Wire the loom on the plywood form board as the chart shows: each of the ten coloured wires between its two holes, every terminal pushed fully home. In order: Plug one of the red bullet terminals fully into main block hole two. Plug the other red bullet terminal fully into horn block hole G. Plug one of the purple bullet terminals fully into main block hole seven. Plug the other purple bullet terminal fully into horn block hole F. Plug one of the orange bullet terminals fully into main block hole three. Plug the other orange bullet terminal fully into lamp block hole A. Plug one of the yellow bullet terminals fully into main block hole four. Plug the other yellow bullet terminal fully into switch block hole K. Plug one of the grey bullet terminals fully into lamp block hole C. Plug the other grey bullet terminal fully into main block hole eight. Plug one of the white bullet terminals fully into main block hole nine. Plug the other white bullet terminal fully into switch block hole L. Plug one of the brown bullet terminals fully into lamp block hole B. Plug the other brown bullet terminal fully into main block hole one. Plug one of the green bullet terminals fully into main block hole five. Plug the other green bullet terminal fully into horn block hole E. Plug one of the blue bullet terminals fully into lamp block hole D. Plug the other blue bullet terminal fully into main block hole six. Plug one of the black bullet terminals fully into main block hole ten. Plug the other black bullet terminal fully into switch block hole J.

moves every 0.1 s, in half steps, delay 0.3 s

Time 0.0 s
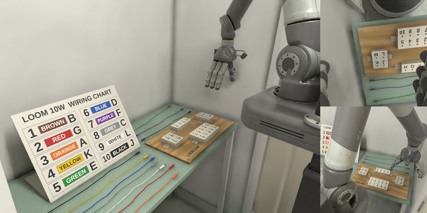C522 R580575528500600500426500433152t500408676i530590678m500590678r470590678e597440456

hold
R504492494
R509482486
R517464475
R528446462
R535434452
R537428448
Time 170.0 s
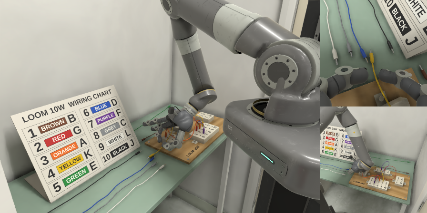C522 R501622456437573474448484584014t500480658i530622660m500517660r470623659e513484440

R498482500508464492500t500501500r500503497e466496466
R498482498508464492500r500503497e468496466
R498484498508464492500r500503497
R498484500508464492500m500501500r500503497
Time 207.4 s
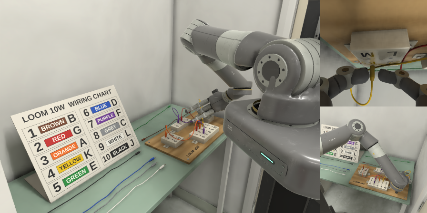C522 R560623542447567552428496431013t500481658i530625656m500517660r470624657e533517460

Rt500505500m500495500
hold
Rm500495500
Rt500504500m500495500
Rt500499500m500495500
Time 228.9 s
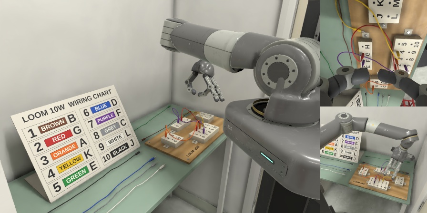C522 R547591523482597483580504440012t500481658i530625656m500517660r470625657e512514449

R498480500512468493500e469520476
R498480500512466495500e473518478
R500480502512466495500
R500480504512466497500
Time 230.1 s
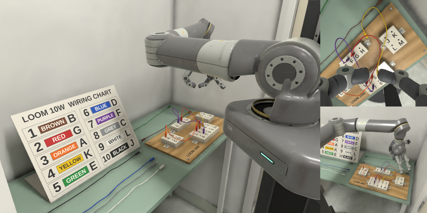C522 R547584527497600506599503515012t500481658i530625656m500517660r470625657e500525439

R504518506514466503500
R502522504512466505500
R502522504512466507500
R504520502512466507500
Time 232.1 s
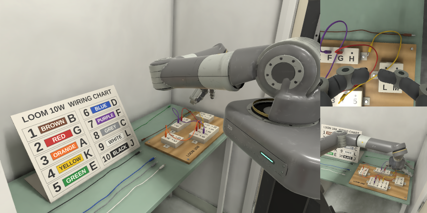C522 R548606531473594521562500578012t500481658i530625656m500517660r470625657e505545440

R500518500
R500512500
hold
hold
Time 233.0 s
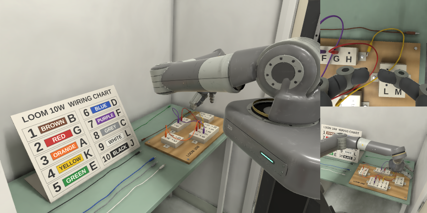C522 R548611531473594521562500578012t500481658i530625656m500517660r470625657e505548439

R467498524485518475500
R466498526484518473500
R464498526483518475500
R466498526483518475500
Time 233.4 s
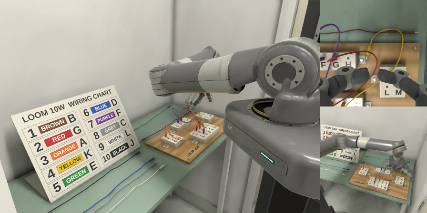C522 R544611535487598515569498572012t500481658i530625656m500517660r470625657e504548438

R469504524483518477500
R473510520485516481500
R483524513491510489500
R492538508494506494500
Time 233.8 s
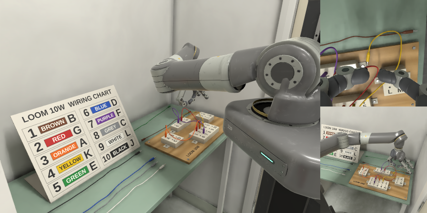C522 R537611540508600502578492563012t500481658i530625656m500517660r470625657e509545444

R496546502
R498546500
R500536500
R500522500
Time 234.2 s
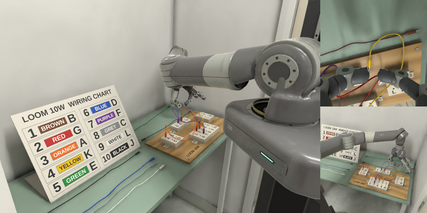C522 R533617543517598494581490557012t500481658i530625656m500517660r470625657e515545448

R500512500
hold
hold
hold
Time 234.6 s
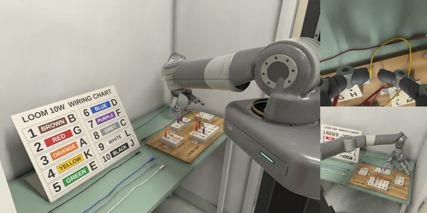C522 R533624542516598494581490557012t500481658i530625656m500517660r470625657e517548448

R500502498
R502506494e496514492
R507510488
R513512485
R513512483500498500500
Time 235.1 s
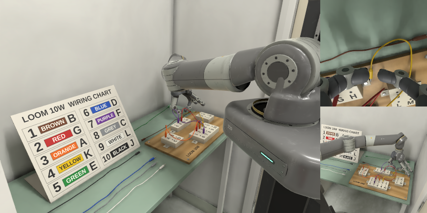C522 R533625542516599494581490557012t500481658i530625656m500517660r470625657e516549448

R513510481
R511508483
R509510486
R506514492
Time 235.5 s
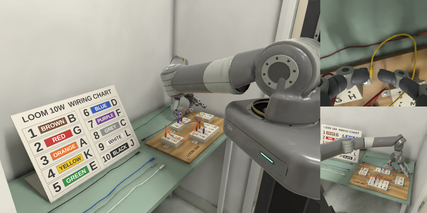C522 R536627539516599495581490558012t500481658i530625656m500517660r470625657e513553444

R502514496
R500512500
R500512500
hold
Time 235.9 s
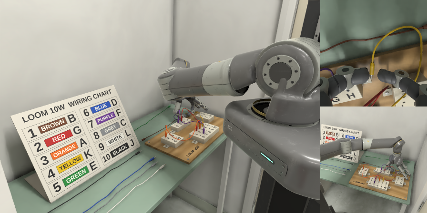C522 R538630537516599495581490558012t500481658i530625656m500517660r470625657e512555443

R500504500
R500502500
hold
hold
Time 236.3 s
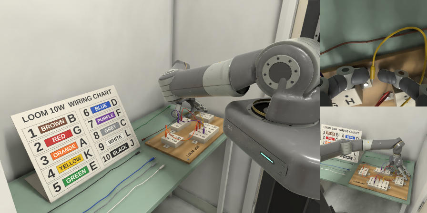C522 R537632537516599495581490558012t500481658i530625656m500517660r470625657e513555443

Rt500505500m500495500
hold
Rm500495500
Rt500504501m500495500
Rm500495500
Rt500500499i500499501m500497498r500499501
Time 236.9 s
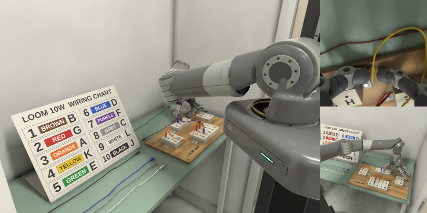C522 R537632537516599495581490558005t500485657i530625656m500513660r470625657e513555443

Rt500501498i500495504m500495496r500496504
Rt500503498i500494505m500493496r500494505
Ri500493506m500494498
R500496500i500493505m500494498r500496503
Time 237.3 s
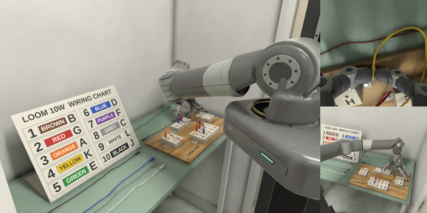C522 R537632537516599495581490558002t500486658i530625657m500511661r470625657e513555443

R498492500t500504498i500493505m500493497r500495504
R496488502t500505497i500494504m500493496r500493505
R493486510t500506497i500495504m500492496r500493505
R489486517i500494504m500491495r500493505
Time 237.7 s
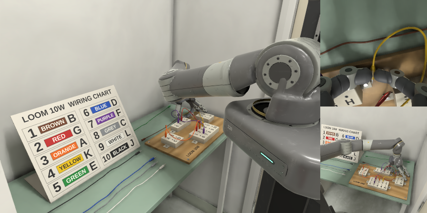C522 R538632537516599495581490558001t500486658i530616664m500510660r470618662e513555443

R483490523i500492505r500492505
R480492527t500505497i500492505m500493496r500492505
R480486529504500502500i500492505r500492505
R482476527506500504500i500492504r500492505
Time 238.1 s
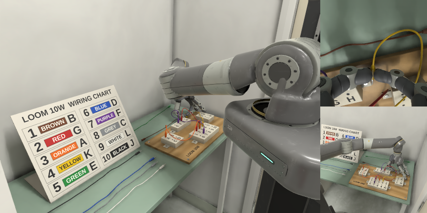C522 R535629539516598494581490558001t500486658i530609668m500510661r470611668e515552446

R485466521508500504500i500494503r500493504
R487456517510500507500
R489456513510498507500i500496502
R494468508508498504500
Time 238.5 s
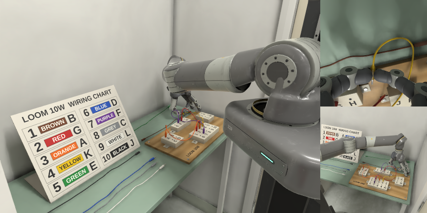C522 R531625545515599497581490558001t500486658i530600674m500510661r470602673e517548449

R498482504506500502500
R500492502502500502500
R500498500
hold
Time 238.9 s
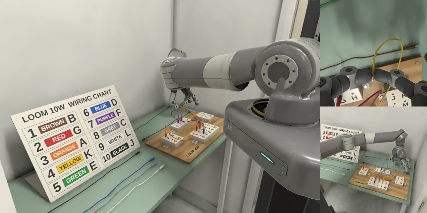C522 R529617548511599503581489558001t500486658i530596676m500510661r470598675e514545447

hold
R498496500500506500500
R496490500502514502500
R494480502504524504500e494492496
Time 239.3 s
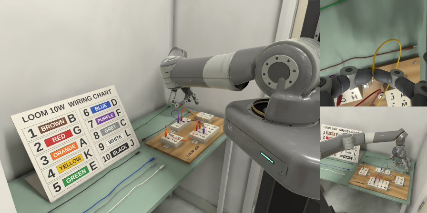C522 R529617548510599504581490558001t500486658i530595676m500510661r470598675e514545447

R492474502506530504500r500498500e492490498
R492472504506534504500t500506496m500491495
R490470503508536504500t500507496m500490495r500498501
R490470503508538502500t500508495m500488493r500498501
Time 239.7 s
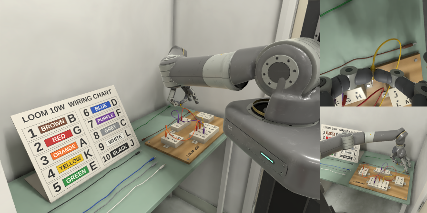C522 R528614548509600504588490546001t500486658i530595676m500510661r470598675e513543447

R490470503506538502500t500509495m500487493
R490470503508536502500t500510494m500486491
R490470503508536502500
R488472501508536500500
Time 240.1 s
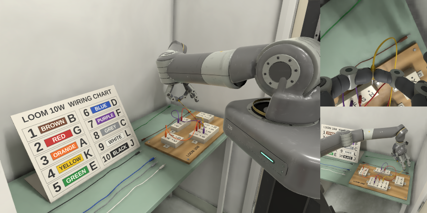C522 R526607549507599507598491519001t500486658i530595676m500510661r470595676e510539446

R490474503506536500500
R492480504504538500500
R494488502502538500500
R494494502500536500500e509492511
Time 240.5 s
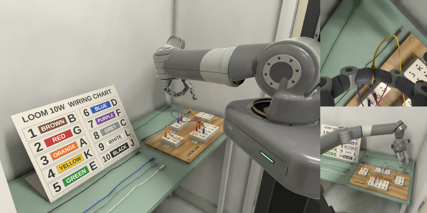C522 R524601550509599511599492491001t500486658i530595676m500510661r470595676e507535444

R494496502498536500500
R498498500496538500500
R496498500498538502500
R496498500498538502500
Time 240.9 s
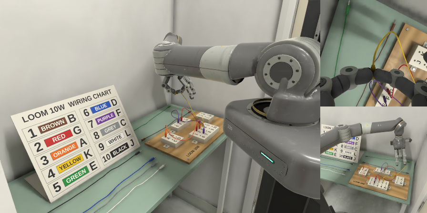C522 R522599550511599509593493463001t500486658i530595676m500510661r470595676e509532446

R494498500498538502500
R494500500498538502500
R494498500498536502500
R494496502500536502500
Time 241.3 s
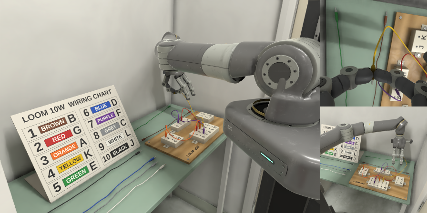C522 R521598550512599504578493438001t500486658i530595676m500510661r470595676e513529449

R496498502500538502500
R496500500498538502500
R496498500498538504500
R494498500500538504500
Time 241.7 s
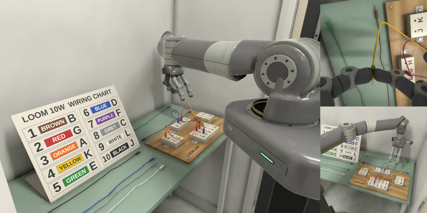C522 R520598550511599500557493418001t500486658i530595676m500510661r470595676e517526452

R496498500500538504500
R494500502498536504500
R496500502498536506500
R498500502498538508500
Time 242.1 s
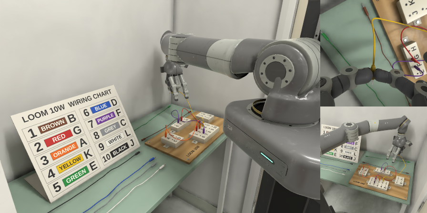C522 R519598550508600496531493405001t500486658i530595676m500510661r470595676e521525455

R496500500500538508500
R496500502500536506500
R494502502500536506500
R496502502500538508500
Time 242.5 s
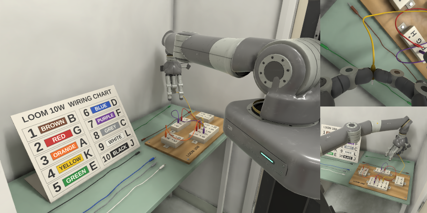C522 R518598551502600492503492400001t500486658i530595676m500510661r470595676e526523457

R498500500502538508500
R496500500502536506500e478500491
R494500502502536506500
R498502502502536506500
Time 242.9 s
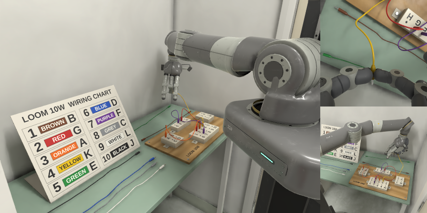C522 R517598551495600493475492404001t500486658i530595676m500510661r470595676e525522457

R496502502504536506500
R494500502504538506500
R496500502504538504500
R498502502504536504500
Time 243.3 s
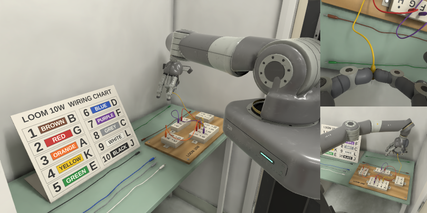C522 R516599552488599497449491414001t500486658i530595676m500510661r470595676e520522455

R496506502506536504500
R492520504506536504500
R492540504504536502500
R490560507504534502500e485540489
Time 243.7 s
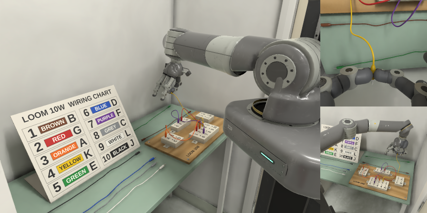C522 R514599552484599504427491432001t500486658i530595676m500510661r470595676e515521451

R487572509504532502500e490550491
R488576507504530500500
R490572507504528500500
R492564506502522502500
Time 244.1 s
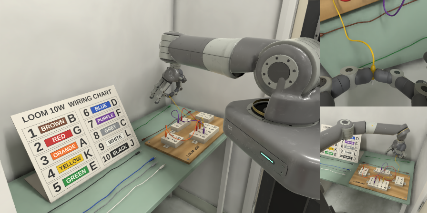C522 R512609554484598511412491454001t500486658i530595676m500510661r470595676e512528449

R496552504502512500500
R500536502502504500500
R498522500t500508494i500499500m500488493
Rt500506496m500492496r500499500
